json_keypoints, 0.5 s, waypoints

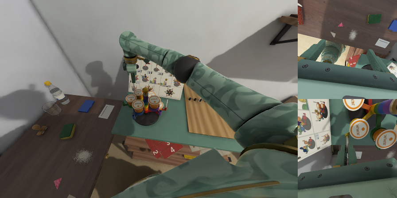R 611 -116 203, -1 1 -100, -96 26 1, 5. L 361 387 347, 0 0 -100, 89 -45 0, 110. Base. Camera 125 -28 577, 62 -24 -75, -36 -93 0
{"right": {"points": [612.3, -117.5, 323.4, 623.7, -119.2, 203.3, 599.1, -112.5, 203.6]}, "left": {"points": [360.8, 387.1, 466.5, 419.0, 357.2, 346.7, 303.2, 416.3, 346.3]}, "base": [0.0, 0.0, 0.000]}

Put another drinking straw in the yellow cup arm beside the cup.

{"right": {"points": [612.2, -116.0, 312.0, 625.8, -118.7, 192.0, 599.0, -111.6, 192.0]}, "left": {"points": [360.3, 386.0, 467.2, 418.0, 355.9, 347.2, 303.1, 416.8, 347.2]}}
